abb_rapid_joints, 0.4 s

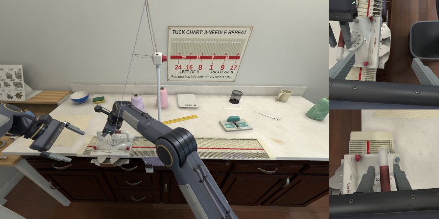R joints -45 69 -7 39 17 53 122, 545 321 1036, 15 61 -78, 98 -2 17, 35. L joints 23 10 -14 83 20 89 47, 403 378 1097, 16 -58 -80, -98 1 -20, 110. Torso joints 497. Base. Head 0 35. Camera 61 3 1527, 81 0 -58, 0 -100 0
T_ROB_R: MoveAbsJ [-45.1,69.3,-7.2,39.3,16.9,53.5,121.8], vmax, fine, tool0;
T_ROB_R: g_MoveTo 34.7;
T_ROB_L: MoveAbsJ [22.6,9.9,-13.6,82.8,20.3,89.3,47.0], vmax, fine, tool0;
T_ROB_L: g_MoveTo 110.0;
Set_torso [496.9];
Set_base [0.0,0.0,0.0];
Set_head [0.0,35.5];

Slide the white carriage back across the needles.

T_ROB_R: MoveAbsJ [-43.5,54.8,-6.8,54.2,17.0,53.7,118.2], vmax, fine, tool0;
T_ROB_R: g_MoveTo 61.7;
Set_base [0.1,0.0,0.0];
